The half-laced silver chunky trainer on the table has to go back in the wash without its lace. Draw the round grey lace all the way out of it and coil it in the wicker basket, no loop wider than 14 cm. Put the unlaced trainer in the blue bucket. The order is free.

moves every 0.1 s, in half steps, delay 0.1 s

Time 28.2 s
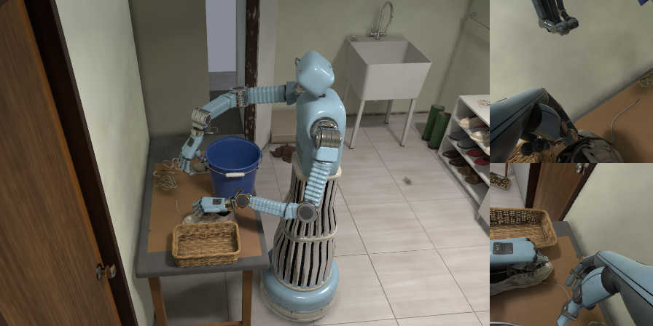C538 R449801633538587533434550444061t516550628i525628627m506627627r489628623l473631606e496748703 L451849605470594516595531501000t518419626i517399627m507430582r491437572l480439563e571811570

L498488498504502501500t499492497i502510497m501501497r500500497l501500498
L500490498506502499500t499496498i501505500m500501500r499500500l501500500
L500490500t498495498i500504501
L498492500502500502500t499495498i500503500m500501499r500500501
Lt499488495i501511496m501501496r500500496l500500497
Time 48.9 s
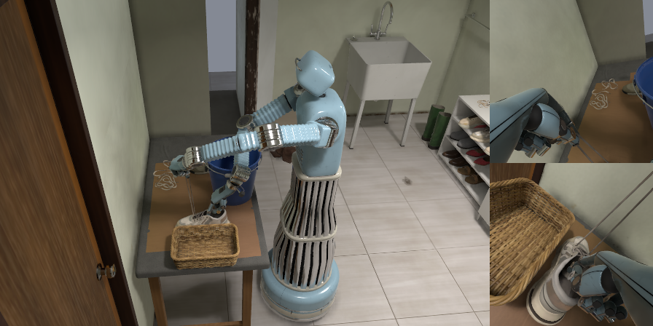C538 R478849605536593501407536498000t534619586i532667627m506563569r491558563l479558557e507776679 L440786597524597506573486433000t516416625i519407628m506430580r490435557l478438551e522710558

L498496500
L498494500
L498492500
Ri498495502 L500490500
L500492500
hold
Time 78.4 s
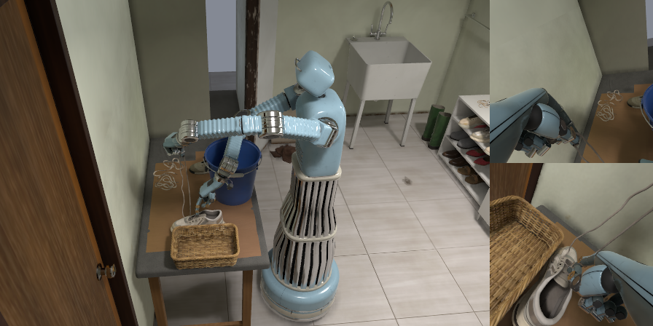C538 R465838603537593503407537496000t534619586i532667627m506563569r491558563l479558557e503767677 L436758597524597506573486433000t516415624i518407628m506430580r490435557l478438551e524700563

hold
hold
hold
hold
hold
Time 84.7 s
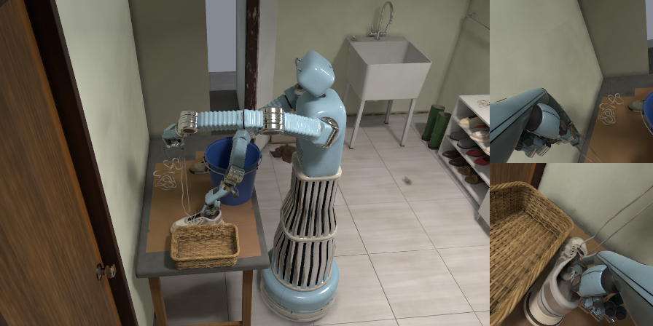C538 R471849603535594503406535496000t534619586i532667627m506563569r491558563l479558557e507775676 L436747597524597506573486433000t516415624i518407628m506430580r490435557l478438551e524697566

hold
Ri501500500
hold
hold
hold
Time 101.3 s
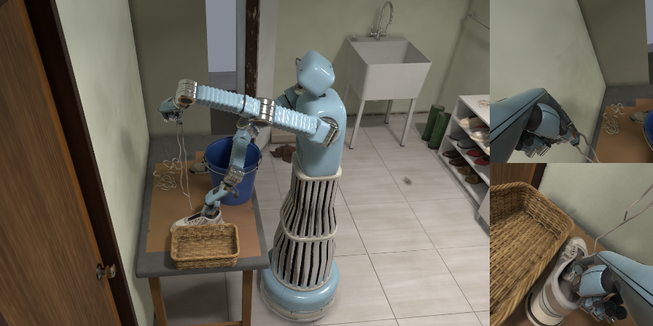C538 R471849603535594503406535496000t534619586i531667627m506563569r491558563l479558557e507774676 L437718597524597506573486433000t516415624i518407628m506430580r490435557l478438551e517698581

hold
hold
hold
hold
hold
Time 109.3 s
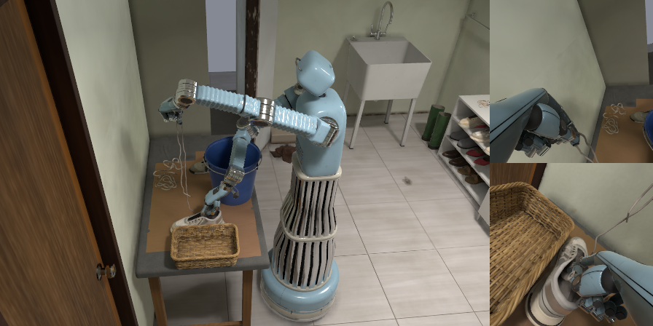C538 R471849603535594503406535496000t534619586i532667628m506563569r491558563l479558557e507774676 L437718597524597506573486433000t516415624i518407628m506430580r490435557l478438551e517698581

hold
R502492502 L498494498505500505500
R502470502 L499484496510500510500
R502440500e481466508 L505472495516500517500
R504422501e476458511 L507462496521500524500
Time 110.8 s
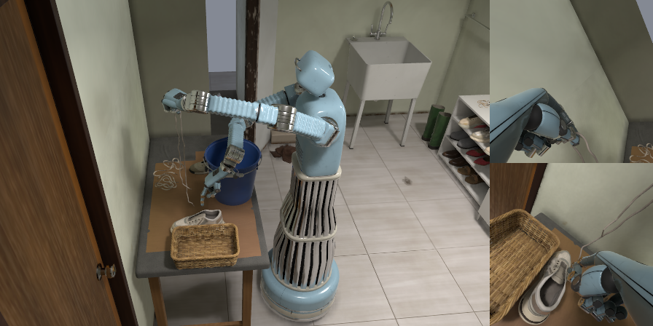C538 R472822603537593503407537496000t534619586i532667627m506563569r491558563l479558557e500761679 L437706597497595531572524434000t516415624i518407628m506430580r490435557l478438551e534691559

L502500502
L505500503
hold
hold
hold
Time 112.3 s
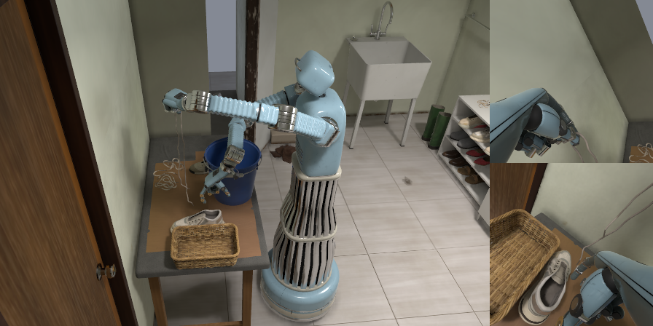C538 R472822603537593503407537496067t517528628i517655628m507568581r491561569l479560562e501761679 L437706597497595531572524434000t516415624i518407628m506430580r490435557l478438551e534691559

Rt499494498
Rr499501501
Rt500505501i500492500r500501501 L502498500500500502500
R500496502498500500500t500512500i500488500 L502494500502500502500
R502490502496500501500i500489500 L504488499503500504500
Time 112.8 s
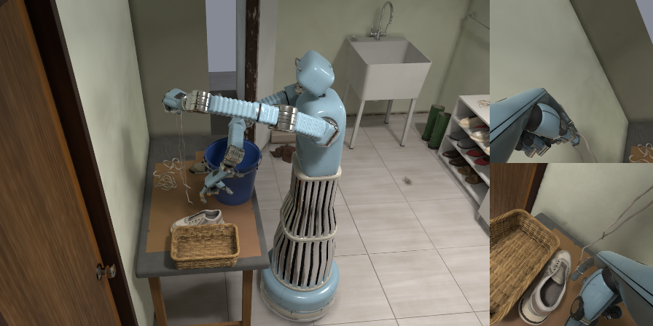C538 R472822603537593503407537496068t516525627i517650628m507569581r491562571l479561563e500761679 L437706597496595531571524434000t516415624i518407628m506430580r490435557l478438551e535691559

R502486502492500502500t500509500i500489500 L507484496505500505500
R503480504488498502500t500510501i500489500 L513476491507500507500
R505474503486498503500i500489500 L518470486508500509500
R505472503484500503500i500489500 L525464481510500510500
R507468503483498505500t500505499i500489500 L532460475511500512500
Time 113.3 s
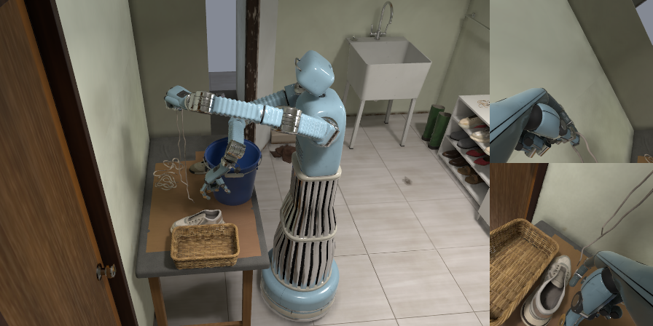C538 R473817603535593494407535492043t516540629i517632628m507569581r491563571l479561563e499761687 L440699595490592537570533436000t516415624i518407628m506430580r490435557l478438551e540690554

R507464505479498506500t500504500i500489500 L539456470511500512500
R505462505476498505500t500510500i500490500 L546454464510502510500
R505462505476498505500t500510500i500495500e499500545 L551454459510502508500
R505462503476498505500t500510500i500497500 L557454456507500507500
R506460499474498505500t499511499 L558454454507500507500
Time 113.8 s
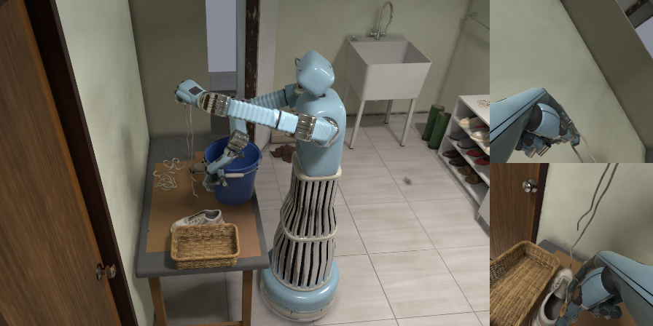C538 R474807603530592475405527483026t517551628i517617628m507570582r491563571l479561563e499762699 L452687585481587546565546440000t516415624i518407628m506430580r490435557l478438551e553691545

R507460495475498507500t499499500 L558454454505500505500
R506462489475498507500t499499500i500497500m500498497r500500498l501500498 L556458454
R503466485473498505500t499504500i499500500m500499500r500501500l501500500 L553462457
R503468483473496505500t500504500 L550466462500502500500
R504472481474498505500t500504499 L542470467
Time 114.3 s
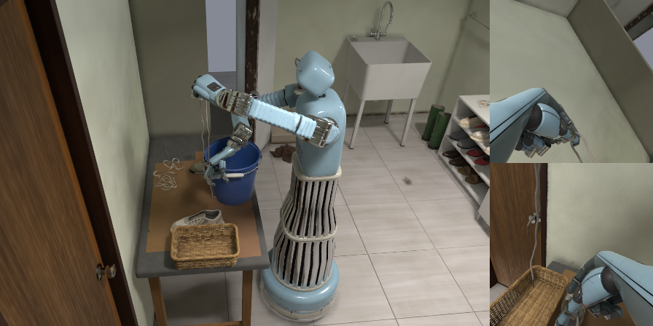C538 R475796599526584453404516476020t517556628i516616628m507570581r491563570l479561562e501767706 L467675573478585548564550442000t516415624i518407628m506430580r490435557l478438551e562691541

R504474479476498505500t499503499 L535474471500500500500e516492501
R503478475479498506500 L528482478
R503484475479498506500t499500500i500499500 L523490483
R504490477480498504500t500502500i501497499m500498497r499500498l500500498 L514496489
R504494477482500503500t499501500i500499500m500499500r499500500l501500500e509520494 L509498492
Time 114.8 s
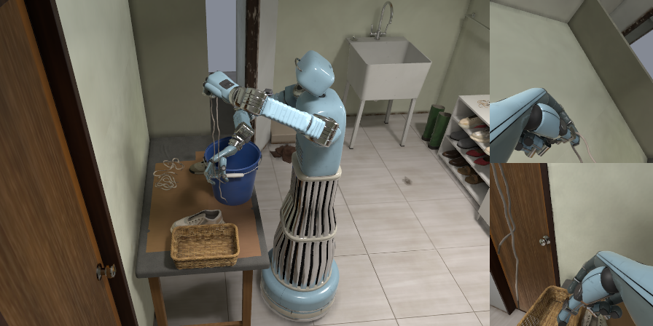C538 R476789592523574437404506471019t517558627i516616628m507570582r491563571l480561563e504773706 L475670566478585548564550442000t516415624i518407628m506430580r490435557l478438551e565691540

R502498479487500505500t500503500i501498500m500499498r500500499l501500499e509518492 L505500497
R502502481490498502500t499501500i500502500m500499500r500500501l501500501
R503500483492500502500i500499500l501500500
R501500485494500501500t499503499i500502500r500500501
R502500489i500501500l501500500
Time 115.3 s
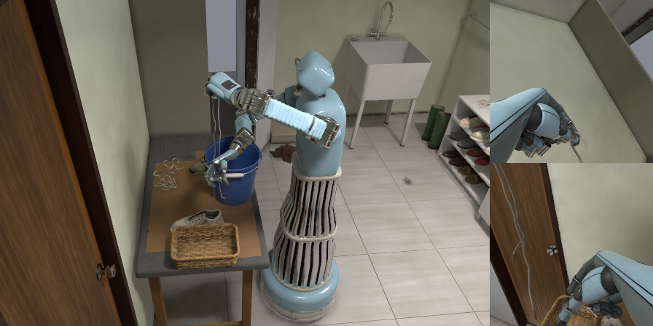C538 R476789586522567430405500470017t517559628i516615627m507570581r491563571l479561562e506777703 L476670565478585548564550441000t516415624i518407628m506430580r490435557l478438551e566691540

R501500496
hold
R500500500
hold
hold
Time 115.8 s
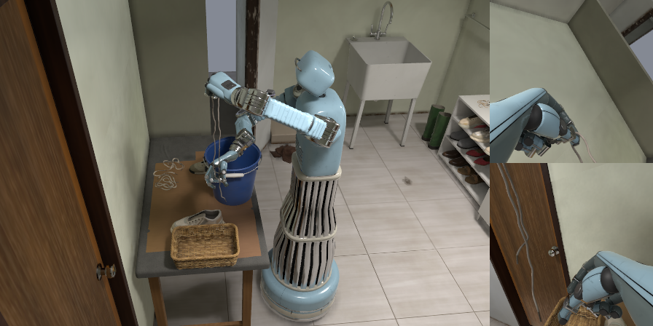C538 R476789585522567429405500470014t517562627i516616627m507570581r491563571l480561563e506778703 L476670565478585548564550441000t516415624i518407628m506430580r490435557l478438551e566691540

hold
hold
hold
hold
hold
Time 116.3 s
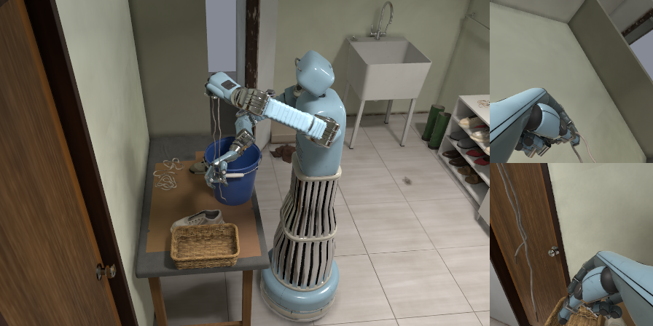C538 R476789585522567429405500470014t517562627i516616627m507570581r491563571l480561563e506778703 L476670565478585548564550441000t516415624i518407628m506430580r490435557l478438551e566691540

hold
hold
hold
hold
hold
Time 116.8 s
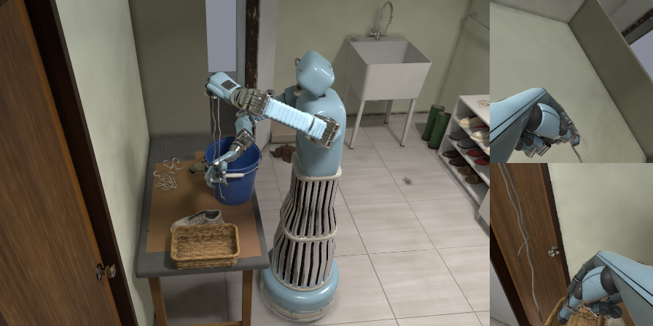C538 R476789585522567429405500470014t517562627i516616627m507570581r491563571l480561563e506778703 L476670565478585548564550441000t516415624i518407628m506430580r490435557l478438551e566691540

hold
hold
hold
hold
hold
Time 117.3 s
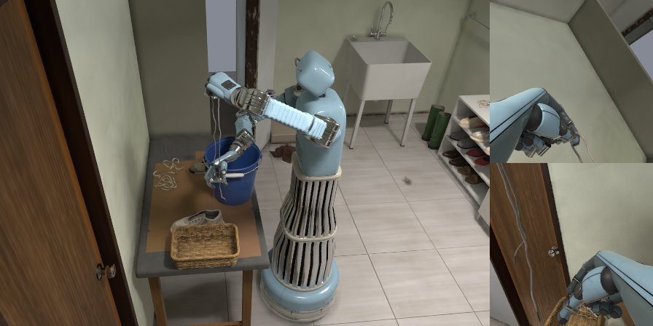C538 R476789585522567429405500470014t517562627i516616627m507570581r491563571l480561563e506778703 L476670565478585548564550441000t516415624i518407628m506430580r490435557l478438551e566691540

hold
hold
hold
hold
hold
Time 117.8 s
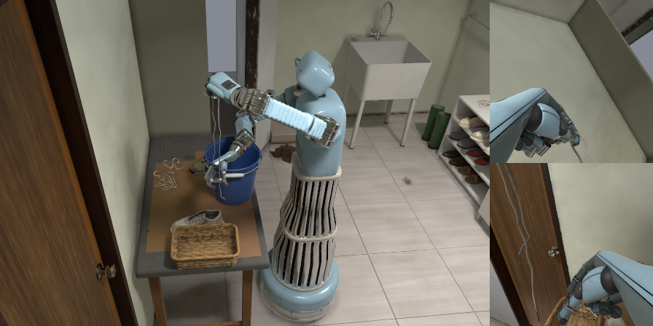C538 R476789585522567429405500470014t517562627i516616627m507570581r491563571l480561563e506778703 L476670565478585548564550441000t516415624i518407628m506430580r490435557l478438551e566691540

hold
hold
hold
hold
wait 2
R505502483t499502500i500498500
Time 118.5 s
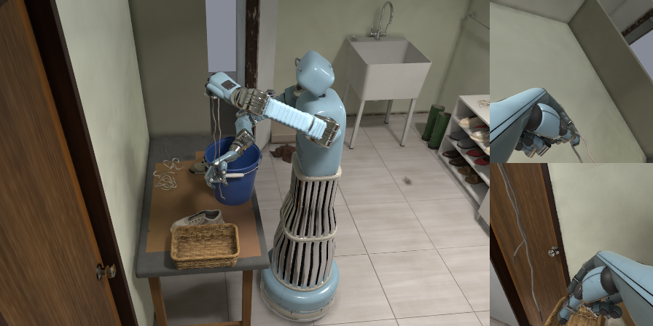C538 R476789585522567429405500470014t517562627i516616627m507570581r491563571l480561563e506778703 L476670565478585548564550441000t516415624i518407628m506430580r490435557l478438551e566691540

R507504464i500497500m501499497r500500497l500500497
R510506455t499501500i500499500m500499500r499500500l501500500
R510506455t499502500i500498500m500499498r499500498l501500499e500500457
R509502462t499504499i500496500m500499501r500500502l501500502e499496462
R510500467i500495500
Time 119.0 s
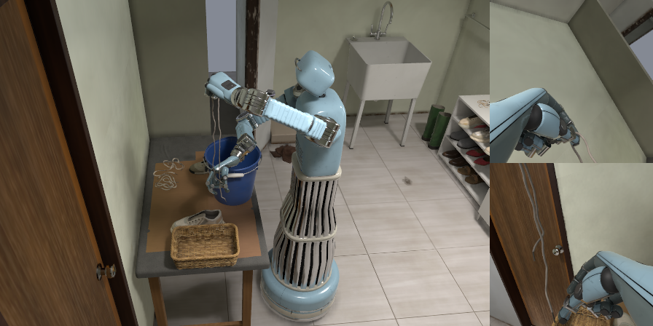C538 R478790574523567429405500470011t517564627i516613627m506570581r490563570l479561562e506778692 L476670565478585548564550441000t516415624i518407628m506430580r490435557l478438551e566691540

R510500469i500496500
R509500474t499505502
R504500487t499502500i500497500m500499499r500500499l501500499
R502498498t499501500i500499500m501500500r499500500l501500500
R500498502t499497501
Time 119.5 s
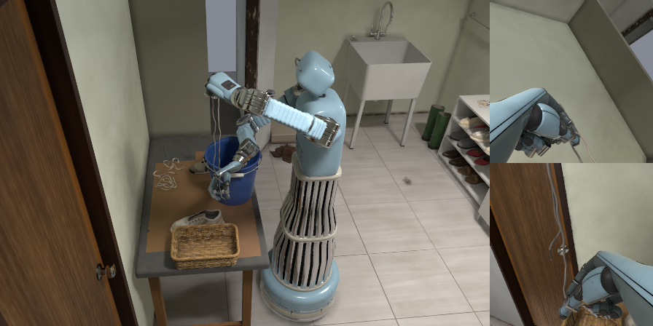C538 R480790568522567429405500470003t517569628i516608627m506569582r491563571l480561563e507778686 L476670565478585548564550441000t516415624i518407628m506430580r490435557l478438551e566691540

Rt499505500i500495500
Rt498505498i500495500
Rt498504498i500495500m500501499
Rt499502499i501495500
Ri501495500m499500500
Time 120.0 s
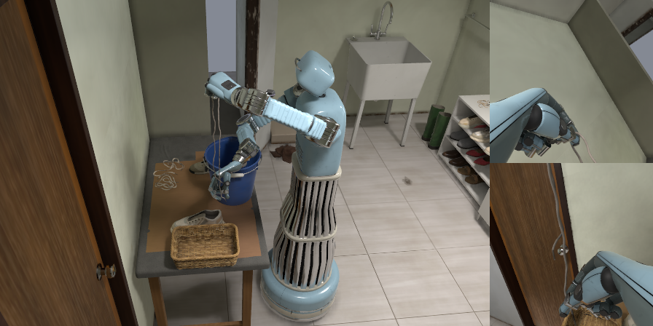C538 R480790568522567429405500470000t518573627i517605628m507569582r490563572l479561563e507778686 L476670565478585548564550441000t516415624i518407628m506430580r490435557l478438551e566691540

Rt499500499i500495500
Rt499506499i500495500
Rt498505500i500495500
Ri501494500
Rt499498500
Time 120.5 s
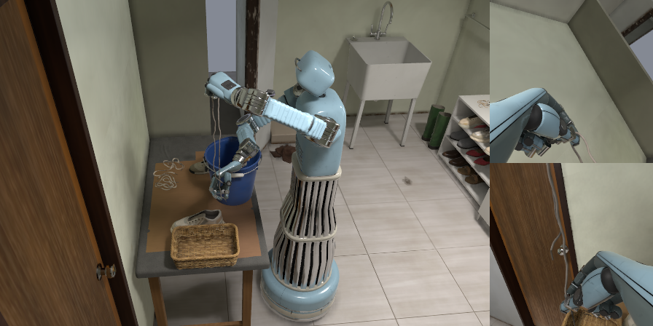C538 R480790568522567429405500470000t518578627i518599628m506570582r490563572l479561563e507778686 L476670565478585548564550441000t516415624i518407628m506430580r490435557l478438551e566691540

Rt499506498i501494500
Rt499508497i501493497m500499498r500500498l501500498
Rt500515494i502486494m500499496r500500496l501500496
Rt500519492i503480492
Rm501499496r500500496l501500496
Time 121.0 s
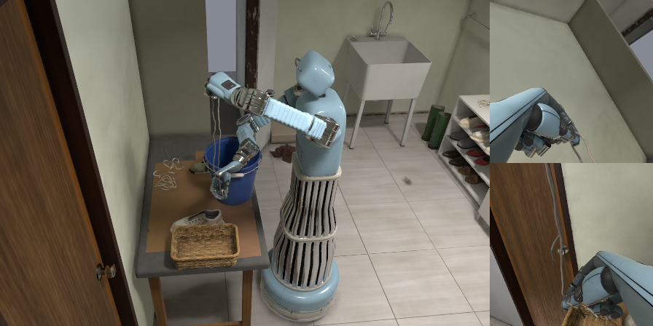C538 R480790568522567429405500470000t518582625i519594626m506570580r490563569l479561560e507778686 L476670565478585548564550441000t516415624i518407628m506430580r490435557l478438551e566691540

Ri503482493m501499496r500500496l501500497
Rm501499496r500500496l501500497
Rt500519491i504479492r500500496l501500497
Rr500500496l500500497
Rr499500496l500500497
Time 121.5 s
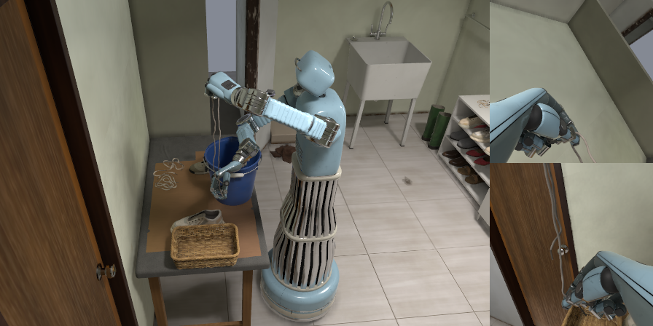C538 R480790568522567429405500470000t518583625i518594626m506570579r491562563l479561555e507778686 L476670565478585548564550441000t516415624i518407628m506430580r490435557l478438551e566691540

Ri504478492l500500497
Rr499501498l500501497
Rr500502498
hold
Rr500502499
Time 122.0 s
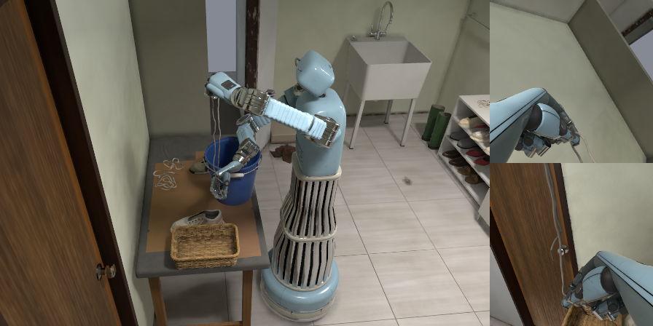C538 R480790568522567429405500470000t518584625i519594627m506570579r491563559l478562551e507778686 L476670565478585548564550441000t516415624i518407628m506430580r490435557l478438551e566691540

Rr499502499
hold
hold
hold
hold
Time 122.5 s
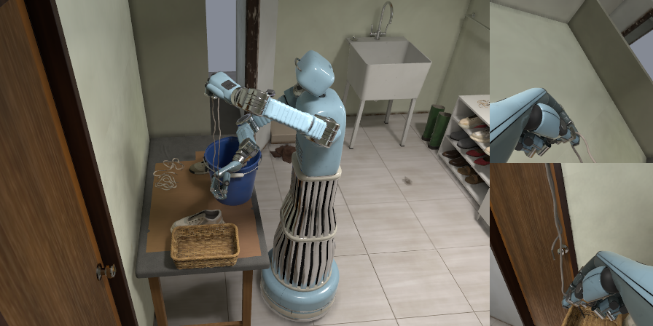C538 R480790568522567429405500470000t518584625i519594627m506570579r490565558l478562551e507778686 L476670565478585548564550441000t516415624i518407628m506430580r490435557l478438551e566691540

hold
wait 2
R498492519503498504500
R496482542505496505500
R492472565507496507500e481472559 L501502504
R489466580510494508500e480462573 L501506504
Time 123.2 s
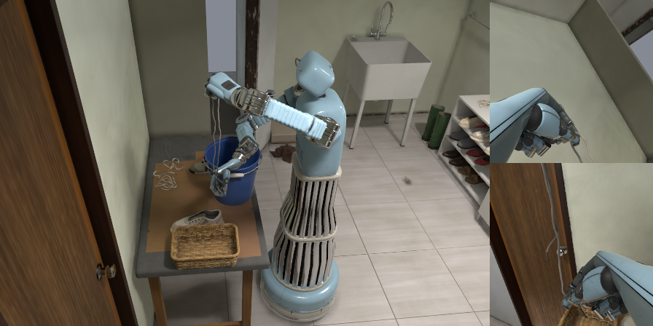C538 R479788574522569431405498468000t518584625i519594627m506570579r490565558l478562551e505775694 L476670565478585548564550441000t516415624i518407628m506430580r490435557l478438551e566691540

R488464584510492508500e484460583 L502512502
R488464584510492508500e490456584 L502520500
R489458580510492510500 L502526500
R492452573510492510500 L502530500
R492448565508492511500 L502536500
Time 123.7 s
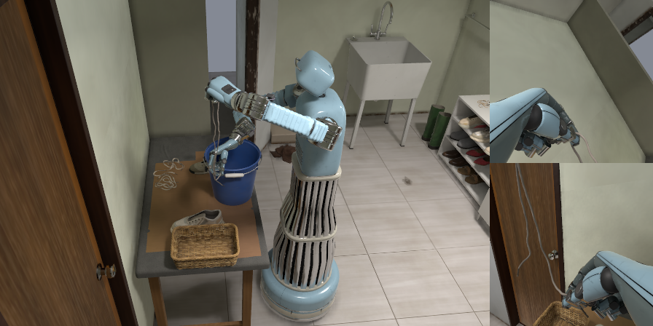C538 R476777599518578440408492461000t518584625i519594627m506570579r490565558l478562551e502764715 L476676565478585548564550441000t516415624i518407628m506430580r490435557l478438551e569694537

R493438558507494515500 L500542500502498498500
R494430550507494517500 L500546500501498496500
R494424542507494517500e501432538 L502548500503498495500
R496414531505496517500e500428531 L502552498503496493500
R497408525504496520500 L500556498504494491500
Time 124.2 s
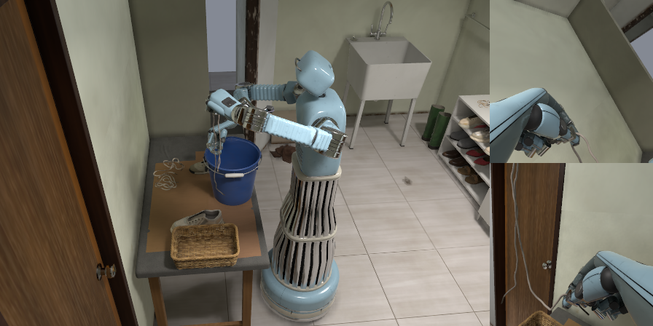C538 R473757613508584446412480456000t518584625i519594627m506570579r490565558l478562551e503747728 L477690565480585550567548444000t516415624i518407628m506430580r490435557l478438551e574700533

R498402519504496522500 L500558498504494489500
R498398513504496522500 L500560500506494489500
R498398511502496522500 L502564500506492487500
R500398510502496522500 L502564498506492487500
R500398510503496524500e509438504 L500564498507492486500
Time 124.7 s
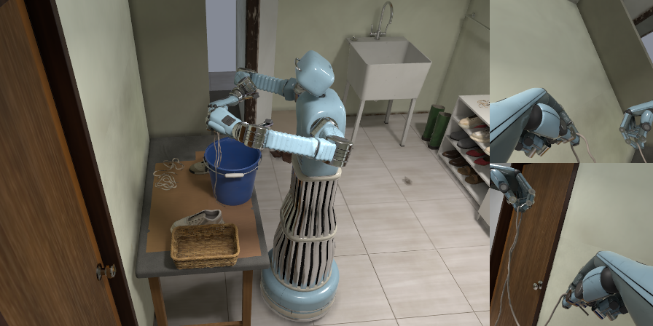C538 R472732616494585448419466452000t518584625i519594627m506570579r490565558l478562551e503731730 L477705565486584553575544451000t516415624i518407628m506430580r490435557l478438551e580706530

R498398509503496524500 L500564498507490484500
R499398506500496522500 L500564498507490482500
R501396504498496523500 L500564498507490482500
R500398500499498525500 L500564498507490484500
R500398498498498523500 L500562498509490484500
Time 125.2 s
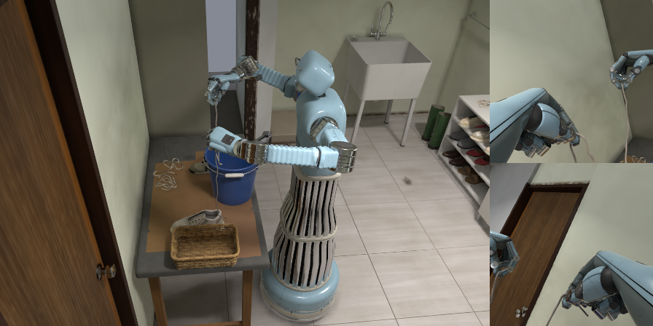C538 R471703618477583449431449449000t518584625i519594627m506570579r490565558l478562551e505716729 L477724565494581558585534461000t516415624i518407628m506430580r490435557l478438551e583710528

R502402491496498523500 L500558500509490482500
R501406485494498524500e504462479 L500556500507490482500
R502410481494498522500 L500554498507488482500
R504412479492498520500 L502552498507490484500
R505416473490498520500 L502548498507490484500
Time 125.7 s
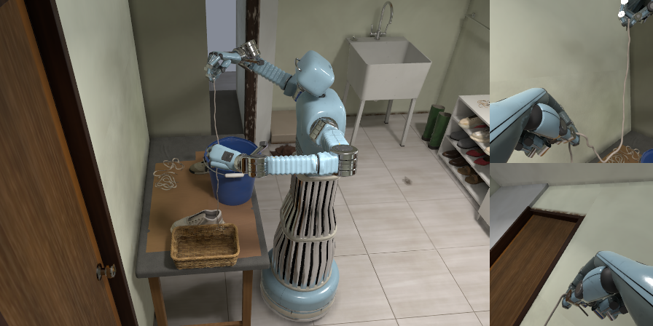C538 R470676614461574445444434450000t518584625i519594627m506570579r490565558l478562551e506706722 L477740565501577564594522472000t516415624i518407628m506430580r490435557l478438551e585713528

R502418469490498522500 L500544498507490484500
R503420463488498521500 L500538498507492484500
R506424456487498519500 L500534500506492487500
R507432452489498516500 L500528500506492487500
R506442448491498514500 L500522498506492489500
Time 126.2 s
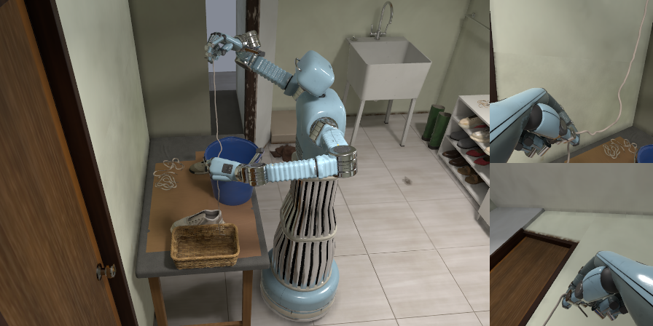C538 R471653603450561438459421455000t518584625i519594627m506570579r490565558l478562551e505699708 L477751564506571570598510482000t516415624i518407628m506430580r490435557l478438551e584713527

R505452444494498511500e503476444 L500516498504494489500
R506462440496500509500e507476442 L500510500502494491500
R508472437495500507500e506482438 L500502502503496493500
R507480433 L500500500503496493500
R507486431 L500500500
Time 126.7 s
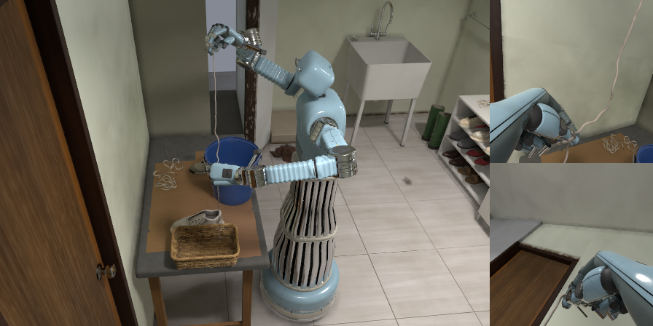C538 R473641586446554435466416458000t518584625i519594627m506570579r490565558l478562551e507693691 L477754564508568573599502487000t516415624i518407628m506430580r490435557l478438551e584713527

R507490431 L500498502502498498500
R508490439
R507492454
R504494477
R501498496 L500500502
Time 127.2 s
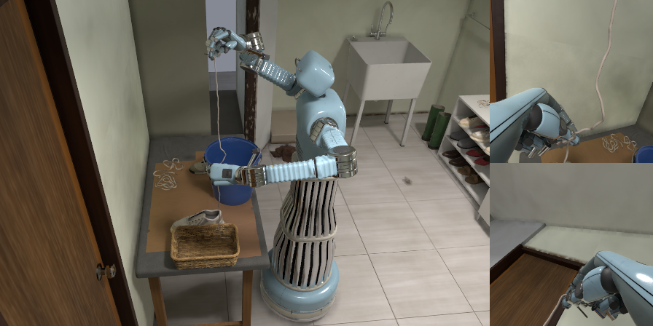C538 R475639570446554435466416459000t518584625i519594627m506570579r490565558l478562551e511690677 L477754564508567574599500489000t516415624i518407628m506430580r490435557l478438551e584713527

R500500502
hold
hold
hold
hold
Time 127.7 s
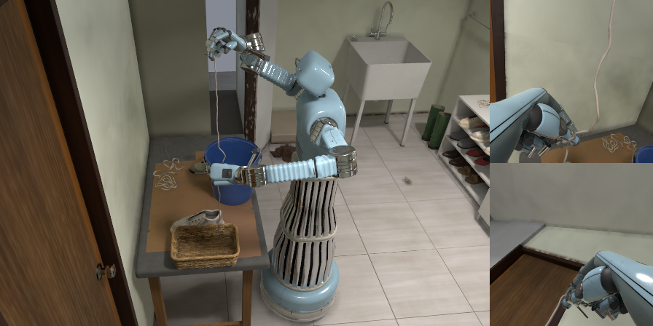C538 R474638569446553435466415459000t518584625i519594627m506570579r490565558l478562551e511691677 L477754564508567574599500489000t516415624i518407628m506430580r490435557l478438551e584713527

hold
hold
hold
hold
hold
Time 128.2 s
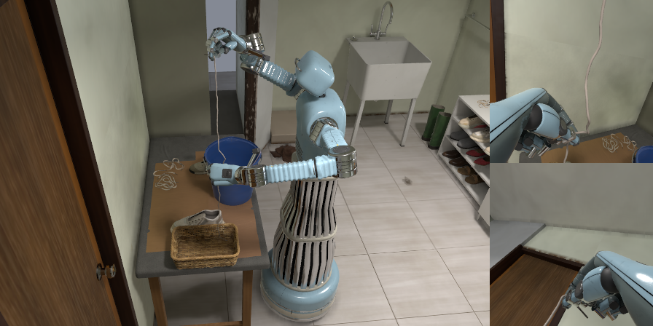C538 R474639569446553435466415459000t518584625i519594627m506570579r490565558l478562551e511691677 L477754564508567574599500489000t516415624i518407628m506430580r490435557l478438551e584713527

hold
hold
hold
Lt502481491i504520491m501501497r500500501l501500500
Lt501493497i501508495m501501498r500502504l501500502
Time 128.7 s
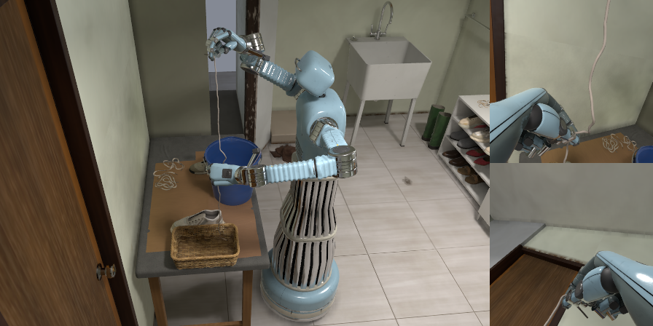C538 R474638570446553435466415459000t518584625i519594627m506570579r490565558l478562551e511691677 L477754564508567574599500489000t516415624i518407628m506430580r490435557l478438551e584713527

Lt500510502i499490499m501501500r500502511l502501507
Lt500517502i498482499m500501501r500501507l502501510
Lt499516502i498482500r500500504l501501508
Lm500501501r500500503l501500505
hold
